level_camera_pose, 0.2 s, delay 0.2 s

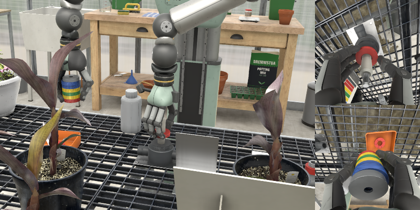R -249 399 1146, 1 100 0, -99 1 11, 47, tips 0 -30 144, 23 27 146, 0 34 147, -23 23 146. L 31 482 1094, 0 100 -1, 62 0 78, 48, tips 0 31 144, 23 -26 146, 0 -34 147, -23 -25 145. Base. Camera 1337, 1 34 94, 100 -4 0
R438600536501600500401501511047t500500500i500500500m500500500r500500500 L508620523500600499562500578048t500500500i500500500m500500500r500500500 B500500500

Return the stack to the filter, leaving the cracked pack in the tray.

R438600536500600500401500511032t500514497i500491498m500489498r500496499 L508627524500600499562501578032t500487497i500504499m500516497r500505499
